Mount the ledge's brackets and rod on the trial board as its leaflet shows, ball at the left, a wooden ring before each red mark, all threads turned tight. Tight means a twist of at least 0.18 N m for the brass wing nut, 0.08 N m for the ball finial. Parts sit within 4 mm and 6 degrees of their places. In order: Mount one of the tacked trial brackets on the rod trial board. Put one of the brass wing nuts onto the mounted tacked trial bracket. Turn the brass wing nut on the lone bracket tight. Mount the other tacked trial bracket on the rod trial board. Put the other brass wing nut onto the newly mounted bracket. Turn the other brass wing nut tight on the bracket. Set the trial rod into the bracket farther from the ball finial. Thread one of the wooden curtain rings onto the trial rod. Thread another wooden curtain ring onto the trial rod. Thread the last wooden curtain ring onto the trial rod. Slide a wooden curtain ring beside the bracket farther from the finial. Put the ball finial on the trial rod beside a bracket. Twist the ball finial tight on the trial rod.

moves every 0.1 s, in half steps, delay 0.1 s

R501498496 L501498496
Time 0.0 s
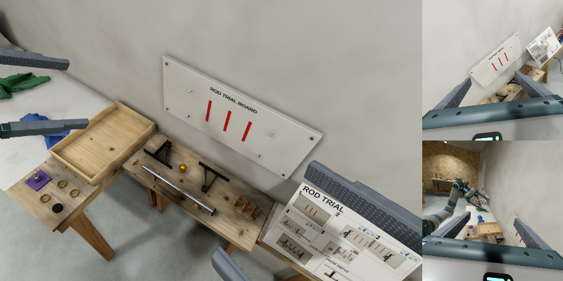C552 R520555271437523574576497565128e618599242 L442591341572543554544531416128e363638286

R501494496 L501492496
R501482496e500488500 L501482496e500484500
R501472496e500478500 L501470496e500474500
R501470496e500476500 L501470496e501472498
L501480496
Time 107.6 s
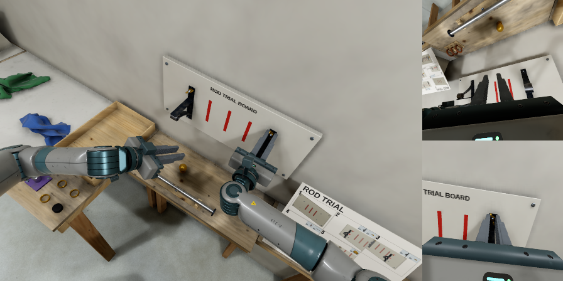C552 R568644370552500585585499448012e589624252 L495669362567553552438500579025e375670342

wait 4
R498498496
hold
hold
R498498496524500537500
R498498496546500573500
R498498496566500604500e484588472
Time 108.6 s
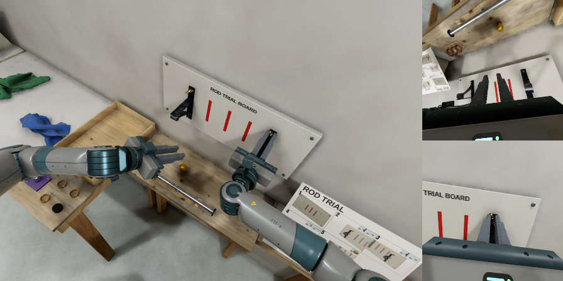C552 R568644370552500585585504448012e589625252 L495669362567553552438500579025e375670342

R498498496571500616500
R498498496574500618500
R498498496573500620500e466596472
R498498496573500620500
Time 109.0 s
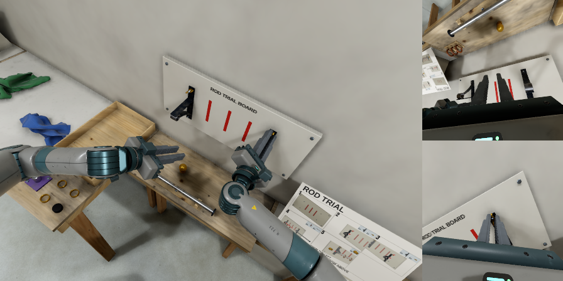C552 R568644370552500585563568462012e586640247 L495669362567553552438500579025e375670342

R498498496573500620500
R498498496575500621500e445596479
R498498496575500621500
R498498496575500621500
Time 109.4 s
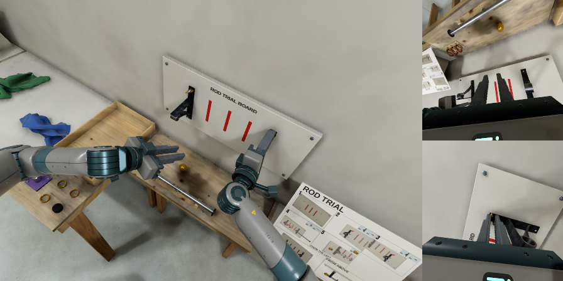C552 R568644370552500585504600498012e579655243 L495669362567553552438500579025e375670342

R498498496575500621500e423590487
R498500496575500621500
R498500496573500620500
R498500496573500620500e398582496
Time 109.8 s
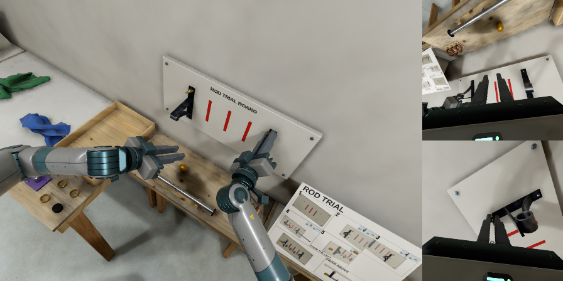C552 R568644370553500585443574536012e568670240 L495668362567553552438500579025e375670342

R498500496570500615532
R498500496551500584500
R501500496528502548500
hold
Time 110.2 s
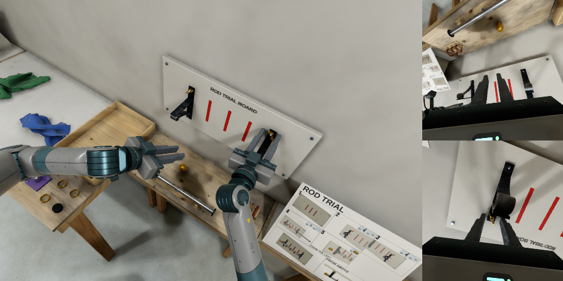C552 R567644370552500585415510552044e552682240 L495669362567553552438500579025e375670342

R504498495500502500500
R501498496479500465500e541476500
R500498497456500427500
R501496496438500399500
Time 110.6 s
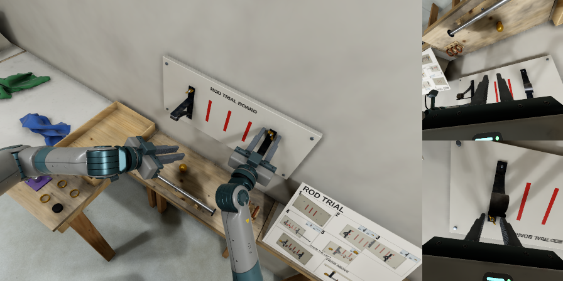C552 R568644370553501585415506553044e551683240 L495669362567553552438500579025e375670342

R503498497430500385500e602418504
R503498497427500383500
R503498497426500382500e592406513
R501500496426500382500
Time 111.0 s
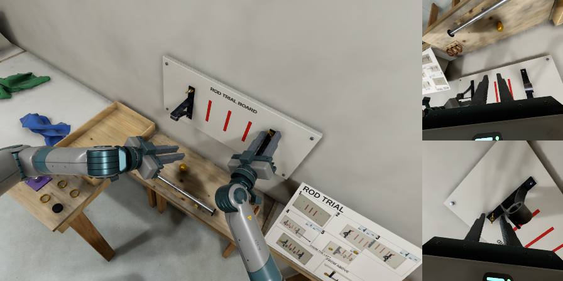C552 R567644370553499585439569539044e566671240 L495668362567553552438500579025e375670342

R501498496426500382500e575402519
R501498496426500382500
R501498496426500382500
R501498496426500382500e550402524
